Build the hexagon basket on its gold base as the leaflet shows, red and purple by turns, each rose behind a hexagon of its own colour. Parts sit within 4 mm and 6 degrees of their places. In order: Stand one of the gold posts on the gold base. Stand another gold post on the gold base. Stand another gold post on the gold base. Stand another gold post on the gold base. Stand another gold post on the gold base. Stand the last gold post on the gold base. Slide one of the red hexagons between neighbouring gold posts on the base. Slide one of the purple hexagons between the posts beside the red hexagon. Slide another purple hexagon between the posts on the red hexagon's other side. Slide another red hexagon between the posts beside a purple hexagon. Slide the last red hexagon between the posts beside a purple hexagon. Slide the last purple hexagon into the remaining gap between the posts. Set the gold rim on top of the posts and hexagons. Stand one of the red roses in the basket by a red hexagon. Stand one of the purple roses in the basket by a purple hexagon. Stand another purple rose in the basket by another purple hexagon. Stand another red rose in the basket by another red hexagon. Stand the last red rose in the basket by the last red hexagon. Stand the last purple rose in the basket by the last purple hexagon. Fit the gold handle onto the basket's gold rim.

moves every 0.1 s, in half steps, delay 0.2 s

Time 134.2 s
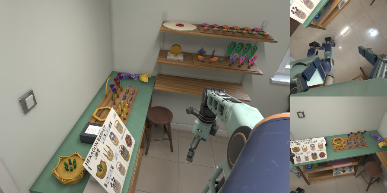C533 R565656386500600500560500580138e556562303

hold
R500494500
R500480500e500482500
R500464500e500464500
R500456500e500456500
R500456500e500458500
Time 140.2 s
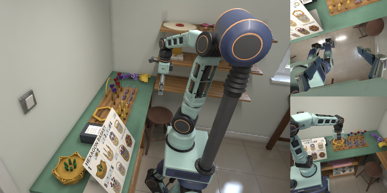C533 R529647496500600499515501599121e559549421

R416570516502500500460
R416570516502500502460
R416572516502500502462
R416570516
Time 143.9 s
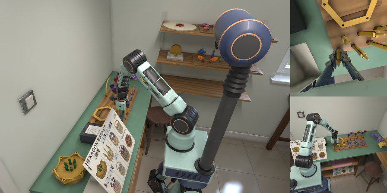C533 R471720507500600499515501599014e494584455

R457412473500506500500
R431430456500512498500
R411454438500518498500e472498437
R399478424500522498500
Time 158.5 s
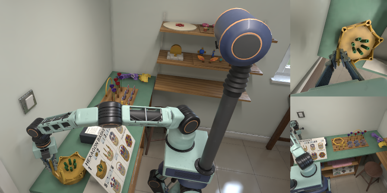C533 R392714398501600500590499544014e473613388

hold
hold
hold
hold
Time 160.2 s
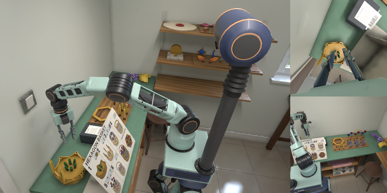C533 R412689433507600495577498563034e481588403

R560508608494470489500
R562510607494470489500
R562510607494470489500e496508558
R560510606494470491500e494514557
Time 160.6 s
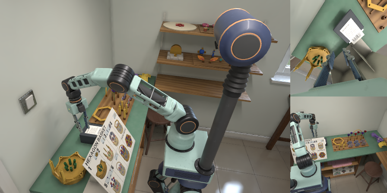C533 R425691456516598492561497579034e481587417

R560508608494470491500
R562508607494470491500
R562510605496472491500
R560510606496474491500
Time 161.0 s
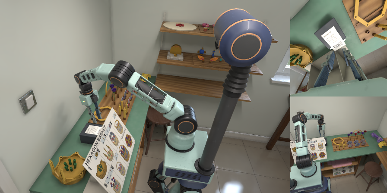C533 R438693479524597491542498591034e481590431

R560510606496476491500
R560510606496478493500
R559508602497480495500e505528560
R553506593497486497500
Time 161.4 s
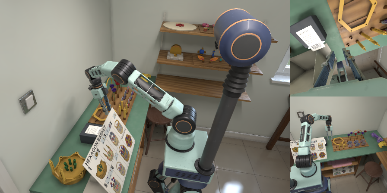C533 R451695502531595492524500597034e482595446

R547508584497490497500
R539512567500494498500
R531514548
R522518528
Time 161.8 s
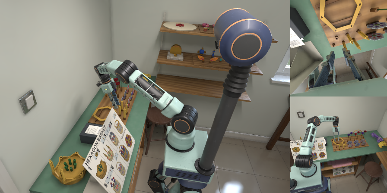C533 R461697521534594493516502599034e484601458

R513518512
R507512503
R502504500
hold
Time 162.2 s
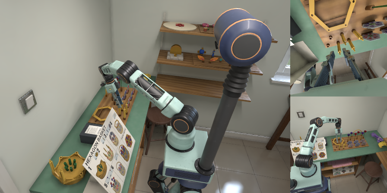C533 R465700525534594493516502599034e485602460

hold
R514538497
R528578496
R534596495
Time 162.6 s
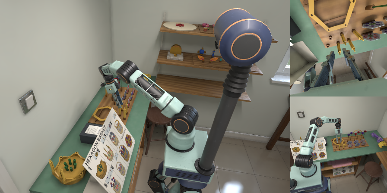C533 R466703524533594493516501599034e484603460

R532586497500500500494e491530504
R522556497
R510528498
R502508500
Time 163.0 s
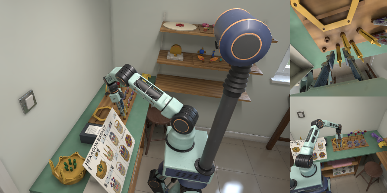C533 R472721523534594493516502599027e483609462

hold
hold
R500500500502498500472
hold
R500500500500500500500
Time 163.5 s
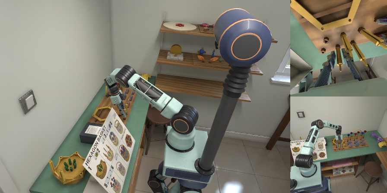C533 R473722523534594493516501599028e482609462

hold
R500500500
hold
hold
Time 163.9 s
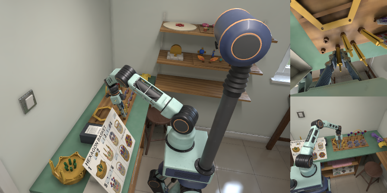C533 R473722523534594494516501599015e482609462

hold
R500466500
R500430500
R498402498
R495390497
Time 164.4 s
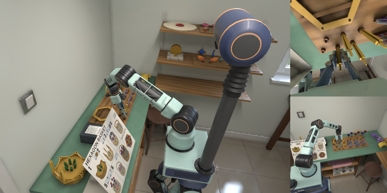C533 R473717523534594494515501599014e484604460

R490380494
R483374489
R474378483500498498500e511462475
R460382478e505472476
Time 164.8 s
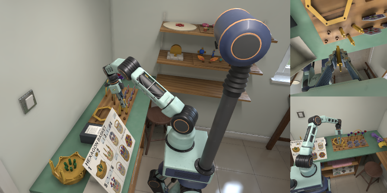C533 R471692522533594494515501599014e488592456

R443396465e500486480
R429412456498498498500e494500481
R417442440
R406470426498498500500
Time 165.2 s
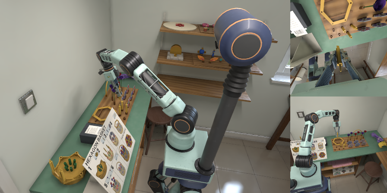C533 R461668516534594495514500599014e489587450

R404504419500498500500
R407528414500498500500
R419542411
R427544408498498500500
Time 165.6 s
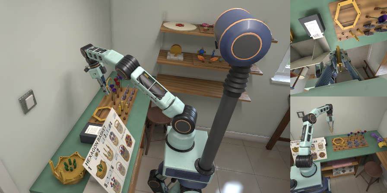C533 R442663500534594495512500599014e482593445

R433544400498496502500
R440546396
R451546390
R459548388500498500500e482514436
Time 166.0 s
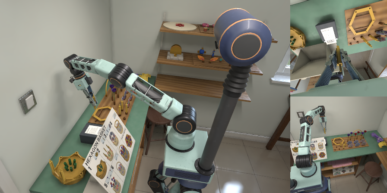C533 R427673480534594496510501599014e476599436

R469546386e487508433
R479544386500498500500e494500434
R488544382e500494434
R497542384498498502500e503490432
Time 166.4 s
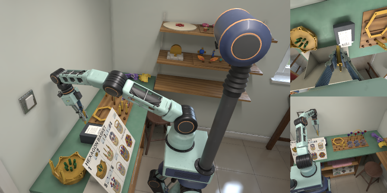C533 R419683455535594496509500600014e473600421

R506542380e509486430
R512540379500498500500
R519538383
R526538386
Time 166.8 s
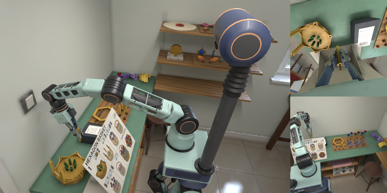C533 R419692429534594497508501600014e475598407

R529532399
R527528410
R523528429
R519528447
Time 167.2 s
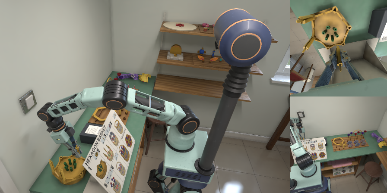C533 R425700406535594498507500600014e479596395

R512526469
R505522487
R502514498
R500504500
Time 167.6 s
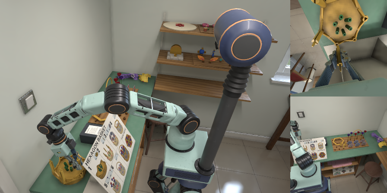C533 R428706396535594497507500600014e479597391

hold
hold
R500500500
R500504500
R500506500
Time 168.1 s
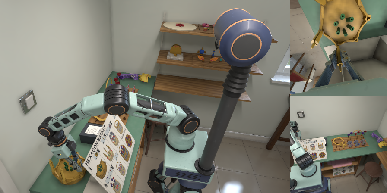C533 R429707396535594497507500600014e479597391

R500510500
R500512500e498508492
R500512500
R500510500
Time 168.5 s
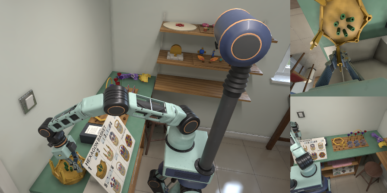C533 R429709396535594497507500600014e479598390

R500512500
R500512500
R500512500
R500510500
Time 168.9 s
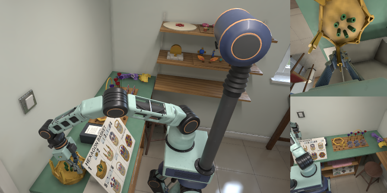C533 R429712396535594497507500600014e478600390

hold
hold
R500500500500500500515
hold
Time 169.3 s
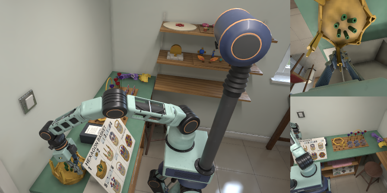C533 R429713396535594497507500600014e478601390

hold
hold
hold
hold
